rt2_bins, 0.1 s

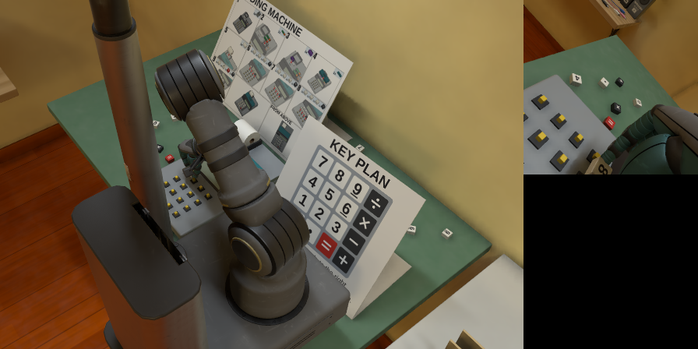R 150 398 67, 0 0 -100, 0 100 0, 6, tips 13 26 104, 13 52 105, 6 38 53. Base. Camera -295 -432 1101, 41 52 -75, 79 -61 1

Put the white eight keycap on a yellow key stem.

0 128 127 125 128 128 128 255 128 128 128 128 128 128 128 128 128 128 128 128
